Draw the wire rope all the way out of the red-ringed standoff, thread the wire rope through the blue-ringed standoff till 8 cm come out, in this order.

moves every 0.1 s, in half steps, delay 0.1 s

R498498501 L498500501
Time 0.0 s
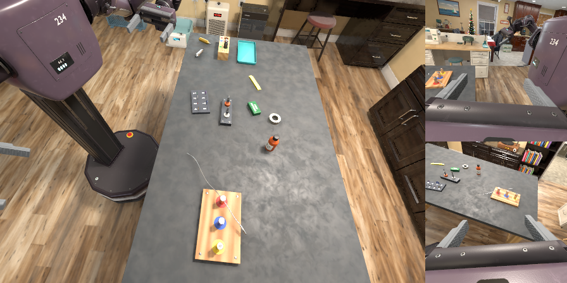C559 R410598282583555509525478406110e296605299 L448597405468512406405499532110e408625502

R498504501 L498504501
R498518501e499518503 L498518501e500518500
R498536501e499536503 L498534501e500536500
R498546501e499546503 L498546501e498544501
R498548501e498546505 L498548501e496542500
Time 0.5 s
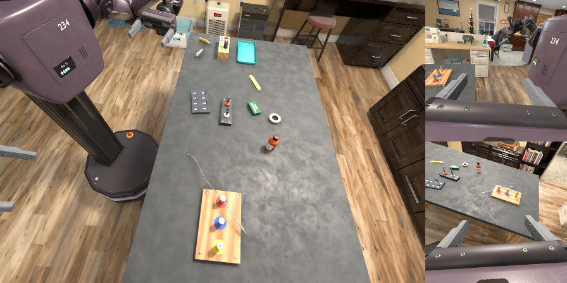C559 R410604282583555509525478406110e296609299 L448603405468512406405499532110e408628502

R498544501e499542503 L498544501e497540499
R498534501e501538497 L498534501e502538499
R498520501e504530491 L498520501e506536499
hold
hold
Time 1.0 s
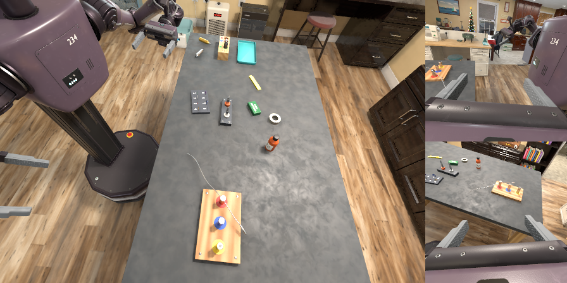C559 R410613282583555509525478406110e296620299 L448612405468512406405499532110e408639502

hold
hold
hold
L510508479503494501460
R498498501 L524518456507488501460
L537524433512484501460
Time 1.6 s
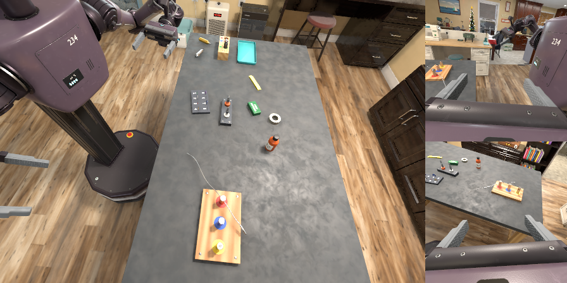C559 R410613282583555509525478406110e296620299 L449613403470512406405498530110e409640502

L547530417514480502500
L550532411514476502500
L551532415514476502460
L540524434510480502460e558422512
L528516454507486501460e544426511
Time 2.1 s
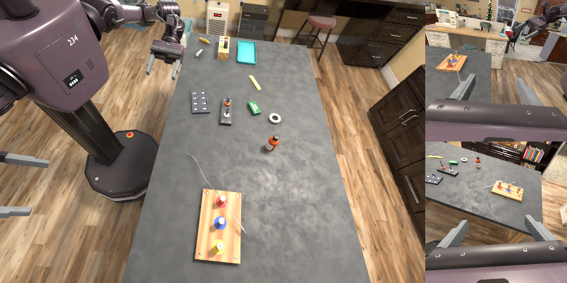C559 R410613282583555509525478406110e296620299 L462621381486524404401494513071e425628504

L522514464506488499473e539454498
L524512465504488500500e540496481
L528516458505486502500e547544460
L536522443510482502500e562574432
L542526429513480502500
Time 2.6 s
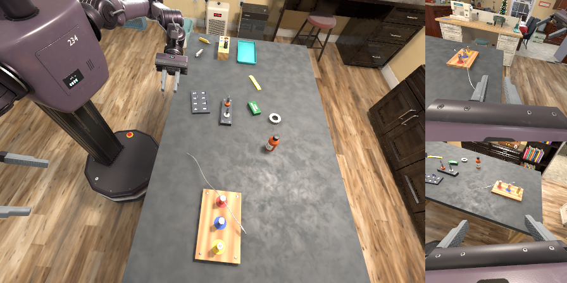C559 R409613282583555509525478406110e296620299 L469626369497530405400492501030e437622501

L545530418514480502500
L548534414516478501500
L551532415516476501500
L551532415516476501500
L551532417514476502500
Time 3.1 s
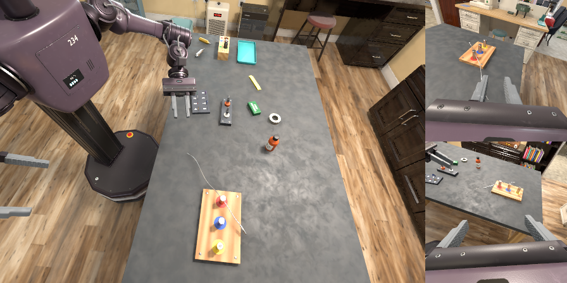C559 R410613282583555509525478406110e296620299 L482634346514543411402492480030e456637474

L551532417514476502500
L552534419514476502500
L552532419514476502500
L552532419514476502500
L551532420514476502500
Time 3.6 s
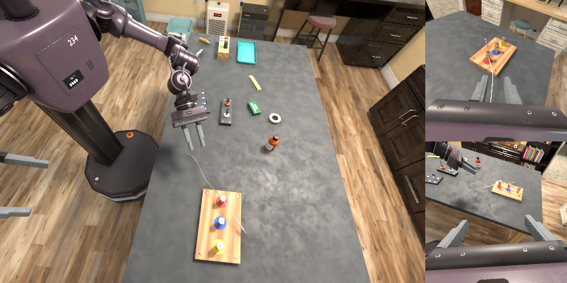C559 R410613282583555509525478406110e296620299 L496644322531555423409495459030e466636445

L550530422513476502500
L546528429513476502500
L538522447510482502500
L525514466505488502500
L513506486
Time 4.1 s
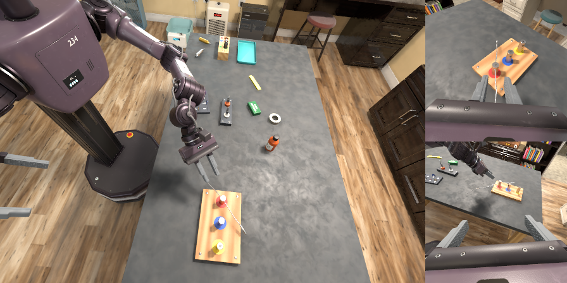C559 R410613281583555509525478406110e296620299 L508652301544565438418500442030e467629418

L504500500500496500500
L502498504
hold
L501502502
L504516495496498497500
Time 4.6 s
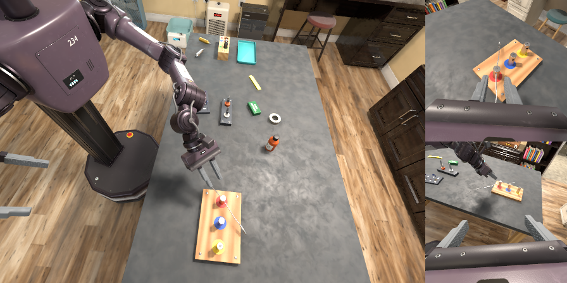C559 R410613282583555509525478406110e296620299 L510653299546566440420500439030e466627415

L509532491494496497500
L512542489493494495500
L511544487493492495500
L508534489494494497500
L507522492
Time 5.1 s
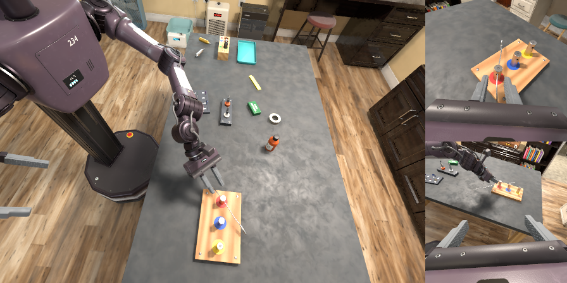C559 R410613282583555509525478406110e296620299 L513662296551562439423500436030e465630415

L507518492
L505516493
L503506496
L500500500
hold
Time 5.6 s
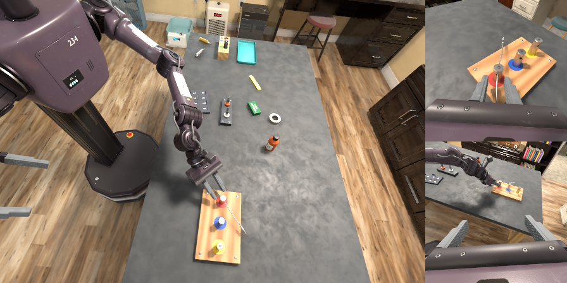C559 R410613282583555509525478406110e296620299 L515667293552560439424500435030e464631413

L499498503499500498470
hold
hold
hold
hold
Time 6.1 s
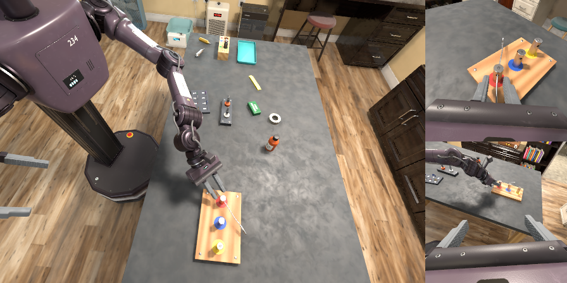C559 R410613282583555509525478406110e296620299 L515667293552560439424500435019e464631413

hold
hold
hold
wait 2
L498496505
hold
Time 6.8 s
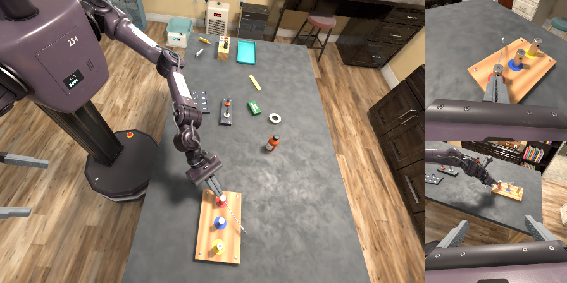C559 R410613282583555509525478406110e296620299 L515667293552560439424500435001e464631413

hold
hold
L482498523e500516518
L467496544
L457494561
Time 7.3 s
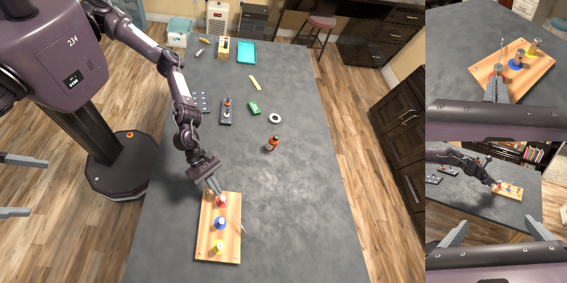C559 R410613282583555509525478406110e296620299 L512667296552560439424500435001e464634419

L453494565
L454496560
L461496550
L469494543
L471494540
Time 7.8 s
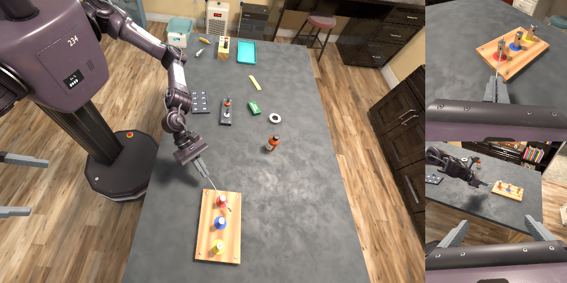C559 R410613282583555509525478406110e296620299 L502666311552559439424500435001e465638432

L471492540
L471492540
L468492542
L463494537500498500500
L460494505497494499500
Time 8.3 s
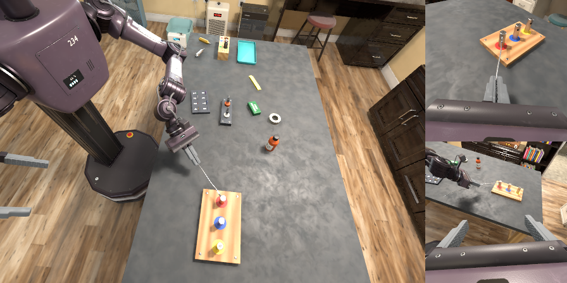C559 R410613282583555509525478406110e296620299 L494664321552560439424500435001e464640442

L457498470496490497500
L456500451498488496500
L462500445497486495500
L479500446495488496500
L497500452495490496500
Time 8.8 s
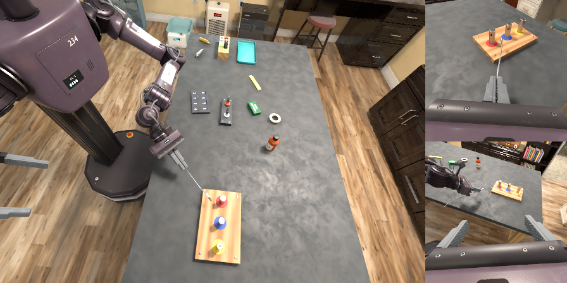C559 R409613282583555509525478406110e296620299 L483664314559557443430500428001e463641433

L512500462496494497500
L518500470497496499500
L512500485
hold
hold
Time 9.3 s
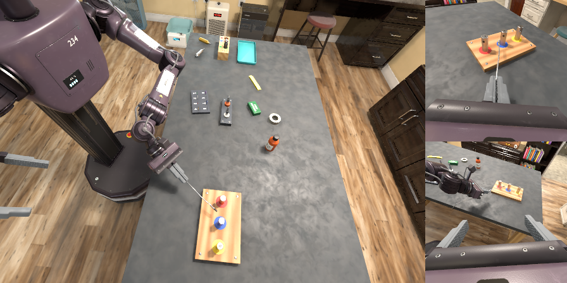C559 R410613282583555509525478406110e296620299 L485664304563554445435500424001e464637422

hold
hold
hold
hold
hold
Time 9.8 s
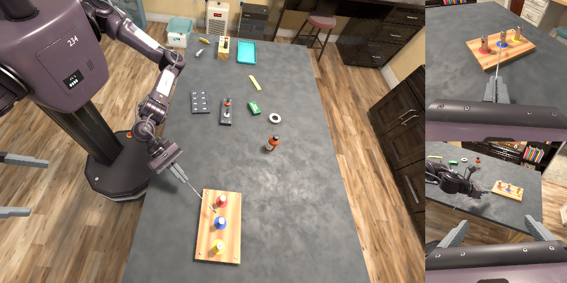C559 R410613282583555509525478406110e296620299 L485664304563554445434500424001e464637423

hold
hold
hold
hold
L501498502
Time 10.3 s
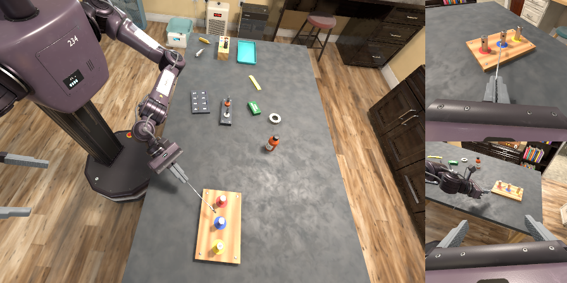C559 R410613282583555509525478406110e296620299 L485664304563554445434500424001e464637423

L503496496
L503496492
L501496488
L502496487
L505496493
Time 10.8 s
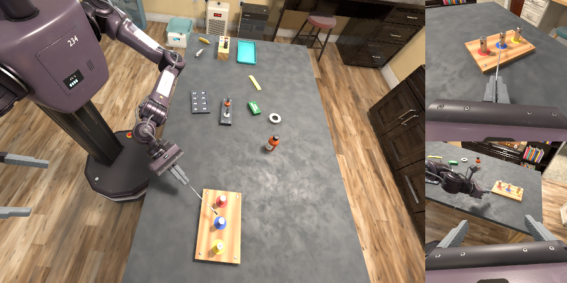C559 R410613282583555509525478406110e296620299 L486664302563554445434500425001e463637421

L506498495
L508502494
L510504493
L509502491
L511500490e495500487
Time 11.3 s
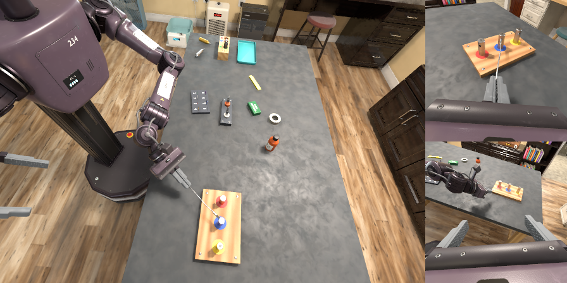C559 R410613282583555509525478406110e296620299 L488665299563554445434500424001e463636418

L517498485e493500483
L522498482
L525498478
L526500477
L526500477500500500500
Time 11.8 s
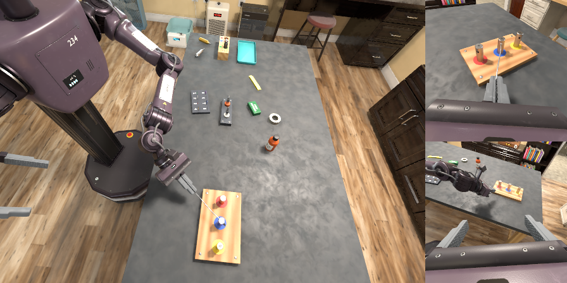C559 R410613282583555509525478406110e296620299 L493665294563554445434500424001e462634414

L527500475501500502500
L534500466502500504500
L542502460504502503500
L548502457504502503500
L548500457505502504500
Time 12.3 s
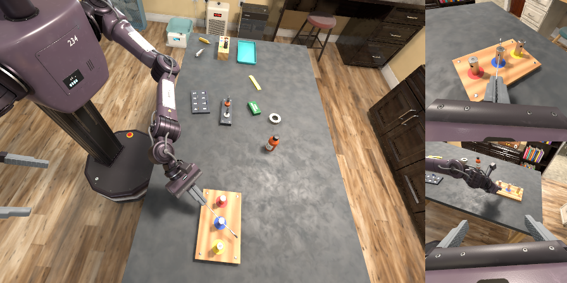C559 R410613282583555509525478406110e296620299 L503666284562557446434500425001e459630403

L536500465
L526500475501500502500
L515498490501500502500
hold
hold
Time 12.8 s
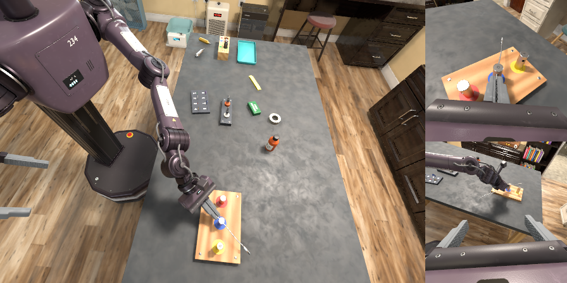C559 R409613282583555509525478406110e296620299 L512667275560560447434500425001e453622390

hold
hold
hold
hold
L497498504500500500529
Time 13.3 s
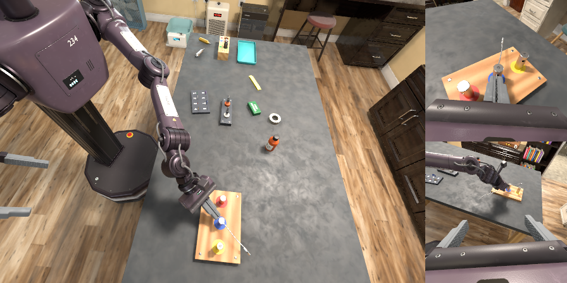C559 R410613282583555509525478406110e296620299 L512667275560560447433500425001e453622390

hold
hold
hold
hold
hold
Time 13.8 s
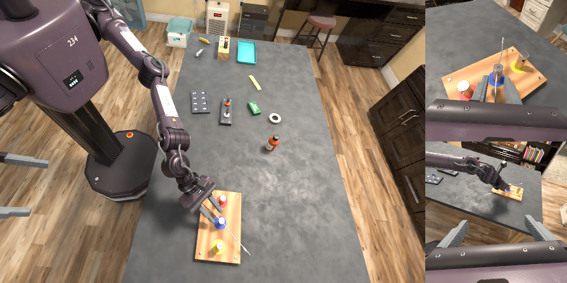C559 R410613282583555509525478406110e296620299 L512667275560560447433500425030e453622390

L495488507
L485474515
L478456523501500502515
L471442526503500505500
L469432527505500506500
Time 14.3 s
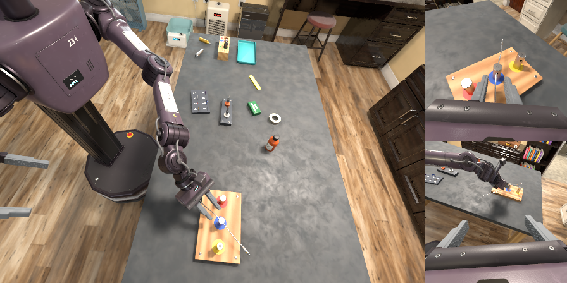C559 R410613282583555509525478406110e296620299 L510662278559561447433500425030e456623394

L471430526506500508500
L476438524506500508500e495494491
L481456516506500508500
L488476511
hold
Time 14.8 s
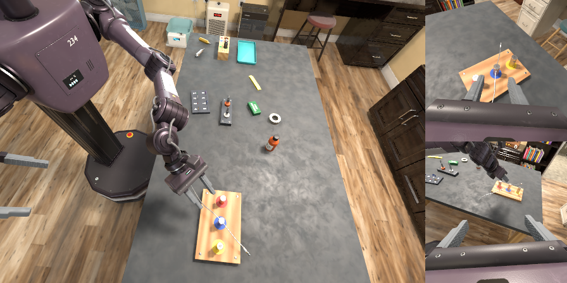C559 R409613282583555509525478406110e296620299 L503646284555567451433500425045e458622395

L499496503
hold
hold
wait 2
L496498502
hold
